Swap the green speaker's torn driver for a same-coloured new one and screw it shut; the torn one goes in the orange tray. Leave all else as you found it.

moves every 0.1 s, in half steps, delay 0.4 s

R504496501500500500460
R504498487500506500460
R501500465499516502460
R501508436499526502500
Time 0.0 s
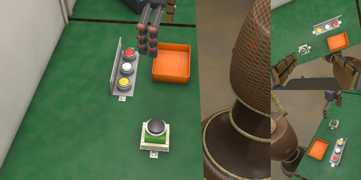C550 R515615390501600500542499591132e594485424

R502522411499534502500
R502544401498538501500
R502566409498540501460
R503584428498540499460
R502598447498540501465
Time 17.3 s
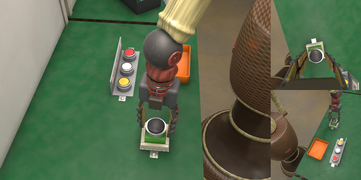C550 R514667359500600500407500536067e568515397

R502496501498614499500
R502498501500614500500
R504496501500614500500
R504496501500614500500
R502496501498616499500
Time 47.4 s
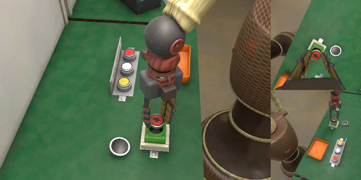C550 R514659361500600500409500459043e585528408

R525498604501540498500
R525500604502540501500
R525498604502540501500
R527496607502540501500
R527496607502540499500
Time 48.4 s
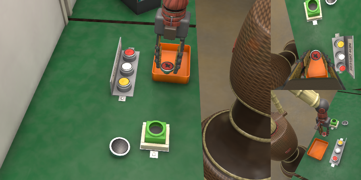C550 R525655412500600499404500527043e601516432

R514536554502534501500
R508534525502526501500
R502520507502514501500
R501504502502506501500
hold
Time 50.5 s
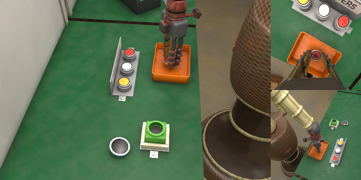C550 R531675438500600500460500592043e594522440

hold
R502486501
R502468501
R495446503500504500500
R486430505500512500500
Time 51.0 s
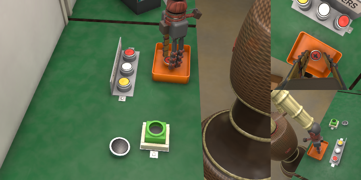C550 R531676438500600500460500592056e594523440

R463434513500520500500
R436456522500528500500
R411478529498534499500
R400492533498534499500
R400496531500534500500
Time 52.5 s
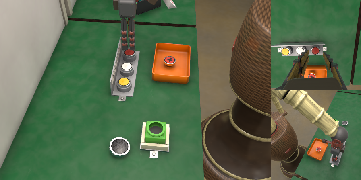C550 R495663448501600500510500599056e575525444

R498530499
R501546498
R500548500
R504538501
R504524501
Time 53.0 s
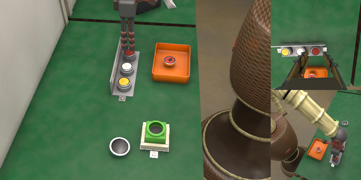C550 R494665448500600500510500599056e575526444

hold
R502502501
R502496501
hold
R502496501500500500483
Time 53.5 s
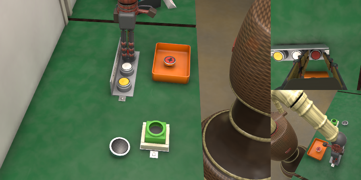C550 R494675448500600500510500599056e570532444

hold
hold
hold
hold
hold
hold
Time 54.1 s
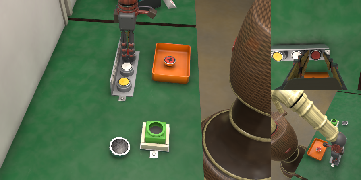C550 R494675448500600500510500599056e569532444

hold
R504492501499500502495
R504476501
R502454501
R503426497
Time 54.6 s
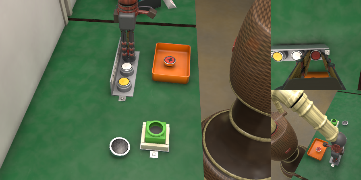C550 R494675448500600500510500599043e569532444

R505410489501498498500
R510418463501490498500
R517446436501480498500
R522474411500470500500
R524488397498464499500
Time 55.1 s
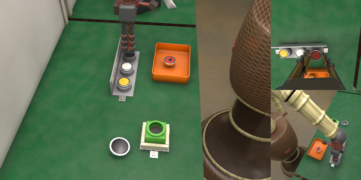C550 R494665448499600500510500599043e573527444

R526496391498460499500
R526498391498458499500
R526496391498458499500
R528496391498460499500
R528496391498460499500
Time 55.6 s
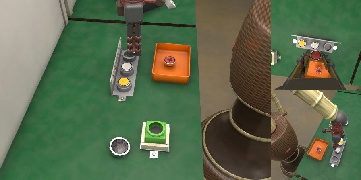C550 R498655428500600501487499599043e580520437

R528496391498460499500
R526496391498458499500
R526498391498458499500
R526498391498460499500
R526498391498460499500
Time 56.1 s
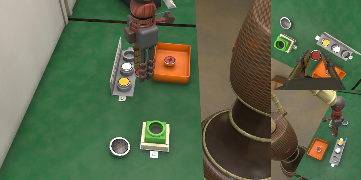C550 R505655400500600501453499588043e582519426

R526504397498460499500
R524510407498460501500
R516516434498466501500
R510520465498474499500
R503514488498484499500
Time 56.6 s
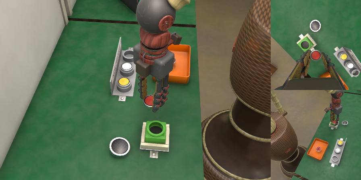C550 R511656372500600501424500565043e583520414

R502504499
hold
hold
hold
hold
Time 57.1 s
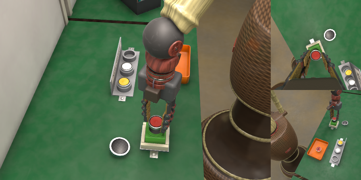C550 R513660359500600500411500546043e581524406

R502506501
R503514503
R503518503
R502516501
R502512501
R502510501
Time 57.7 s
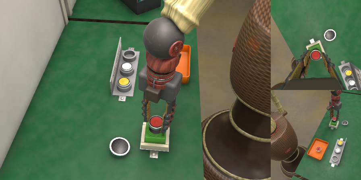C550 R514661359500600500411500546043e581524406

hold
hold
hold
R504498501500500500512
hold
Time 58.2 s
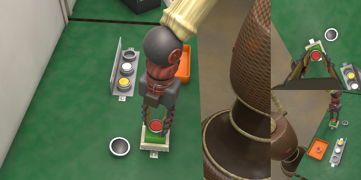C550 R514666360500600500411500546043e580527405

hold
hold
R502496501
hold
hold
hold
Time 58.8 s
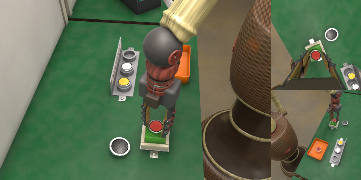C550 R514666360500600500411500546050e579527405

R502480501
R498468499
R479464494
R458474488
R432484477
R416494473e444546476
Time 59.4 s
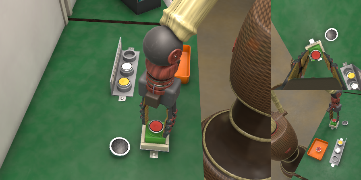C550 R513664360500600500411500546055e580527405

R416506473
R425518477
R447534483
R468550489
R488550497
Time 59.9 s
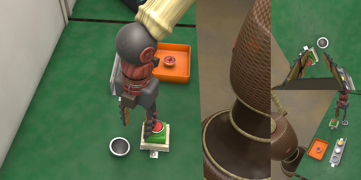C550 R498660355501600500411501546055e573530402

R498532499
R504514501
hold
hold
hold
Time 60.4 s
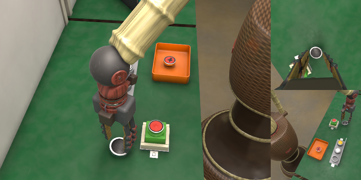C550 R487671351501600500411501546055e562542397

R503512503
R503526503
R504530501
R502518501
hold
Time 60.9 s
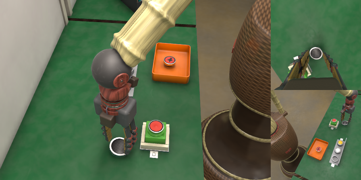C550 R487673351500600500411500546055e562544397

R504510501
hold
hold
R504506499
R504502499
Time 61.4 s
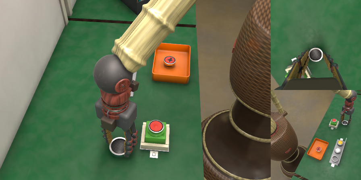C550 R487677351500600500411500546056e561546397

R502502501
hold
R499504502
hold
hold
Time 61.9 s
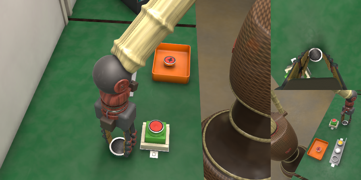C550 R487677351500600500411500546055e561546396

hold
hold
R504494499500500500512
R506488500
R506486500
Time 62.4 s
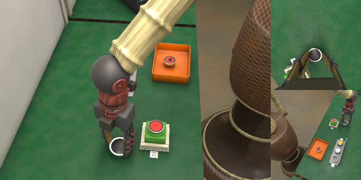C550 R486677352500600500411500546055e560547397

R508486502
R506488502
hold
hold
hold
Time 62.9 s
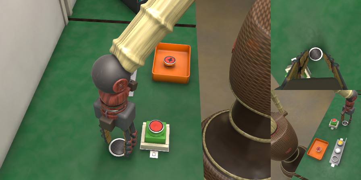C550 R487676351500600500411500546063e561546397

hold
hold
hold
hold
R504496501
hold
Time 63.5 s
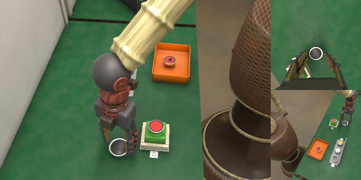C550 R487675351500600500411500546068e561545397

hold
hold
R504496501500500500487
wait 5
R501496502
hold
R502500501
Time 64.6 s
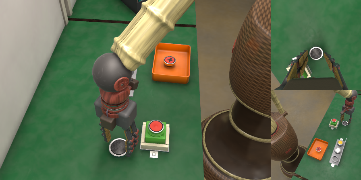C550 R487675351500600500411500546060e561545397

R502506501
R502510501
R502510501
R502506501
hold
hold
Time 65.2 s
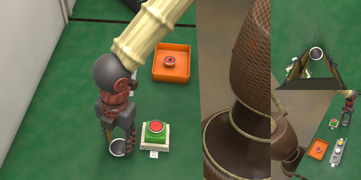C550 R487676351500600500411500546055e561546397

R504496501499500502487
hold
hold
hold
hold
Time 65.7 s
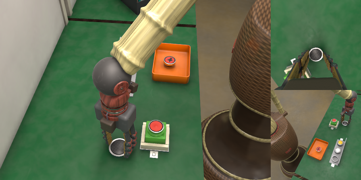C550 R487678351500600500411500546055e560547396

R501498502
R501498502500500500500
R501498502500500500493
hold
hold
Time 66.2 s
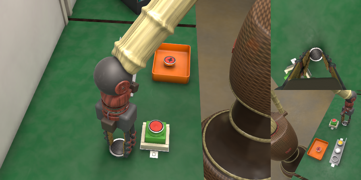C550 R487678351500600500411500546047e561546396

hold
R502498501500500500504
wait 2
R501478502
R501454502
R504420501
R512402503
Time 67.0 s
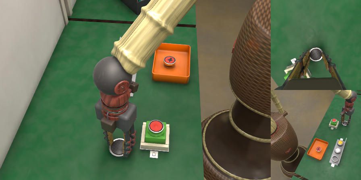C550 R487678351500600500411500546047e560547396

R527404507
R548422515
R575454523
R592478527
R599502531
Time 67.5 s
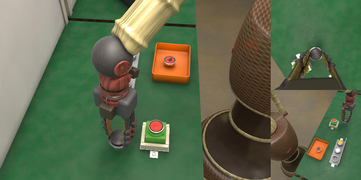C550 R488665351499600500411500546047e564538399

R588508528
R559518518
R531522508
R510516503
hold
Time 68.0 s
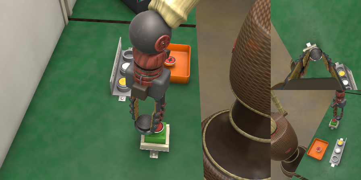C550 R508655358499600500411499546047e578524405

hold
hold
R504496501
hold
hold
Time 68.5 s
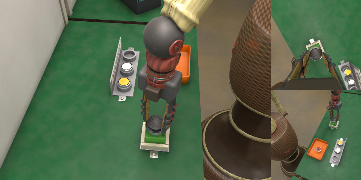C550 R513659360500600500411500546047e581523406

R502498501
hold
hold
hold
R497498503493500488500
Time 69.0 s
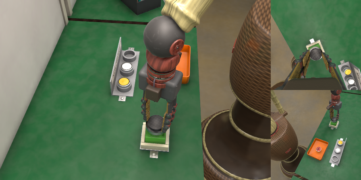C550 R514659360500600500411500546047e581523406

R492500506488500476500
R492502506489500480500
R499502502
R509500498
R511496497
R509498498502500507500
